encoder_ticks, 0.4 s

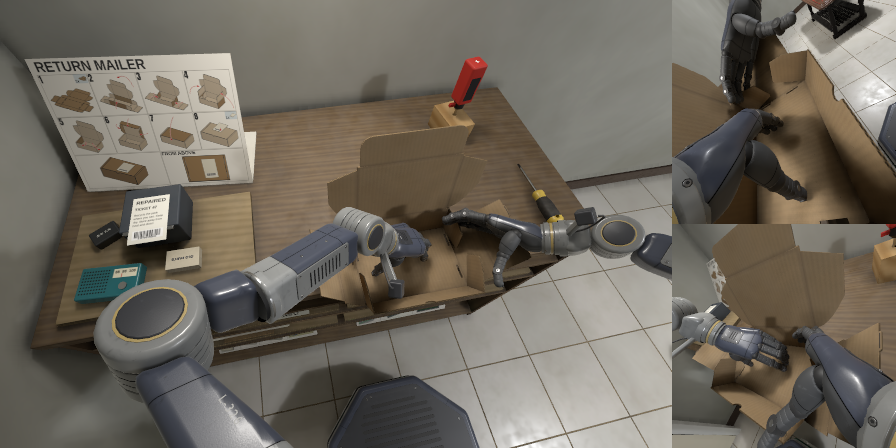R joints 72 67 -113 98 122 -29 8, 436 -103 913, -24 83 -50, 97 18 -16, 96, tips 15 -36 106, 21 129 107, 6 130 108, -7 132 103, -31 125 83. L joints 30 76 -110 82 101 -36 -39, 465 12 836, 1 0 -100, -16 99 0, 96, tips 15 12 123, 21 -106 124, 4 -107 125, -12 -107 122, -28 -105 102. Torso joints 595. Base. Camera 239 217 1473, 48 -12 -87, -20 -98 2
2869,2813,762,3163,3437,1723,2135,96,15,-36,106,21,129,107,6,130,108,-7,132,103,-31,125,83,2392,2909,796,2985,3201,1636,1600,96,15,12,123,21,-106,124,4,-107,125,-12,-107,122,-28,-105,102,595,0,0,2048

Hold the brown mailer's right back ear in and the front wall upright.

2995,2621,773,3092,3448,1606,1784,96,15,-36,106,21,129,108,4,130,108,-18,129,106,-31,125,83,2376,2913,790,2970,3200,1621,1609,96,15,11,123,21,-106,125,4,-101,127,-12,-107,122,-28,-105,102,593,0,0,2048
